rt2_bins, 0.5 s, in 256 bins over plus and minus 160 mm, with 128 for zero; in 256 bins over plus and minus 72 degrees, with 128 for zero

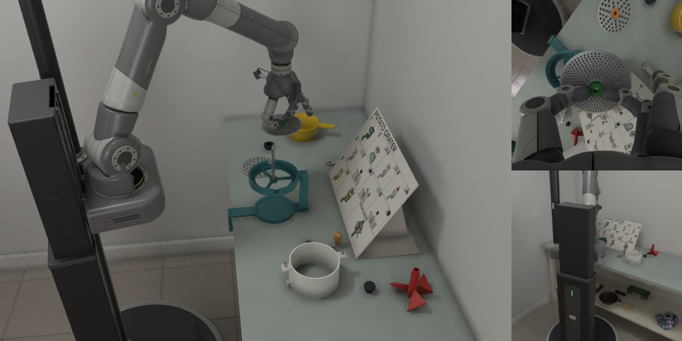R 570 168 288, 1 1 -100, 85 53 1, 19, tips 0 -24 158, 30 102 174, 0 19 160, -30 102 174. Base. Camera 109 -1257 1212, 20 78 -60, 96 -27 -3

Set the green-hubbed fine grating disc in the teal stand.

0 92 76 125 128 128 131 247 128 128 128 128 126 128 128 128 128 128 126 128 128 128 128
